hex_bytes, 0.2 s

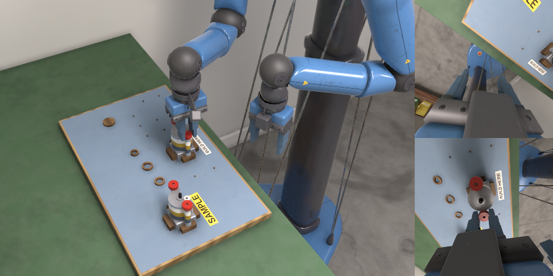R -53 879 929, 0 100 0, 88 0 47, 23. L 153 867 881, 0 100 0, -81 0 59, 67. Base. Camera 1004, 0 70 72, 100 0 0

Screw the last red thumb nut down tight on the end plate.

7FB8018007FE7FECC1FFF800800800800800800496800800800
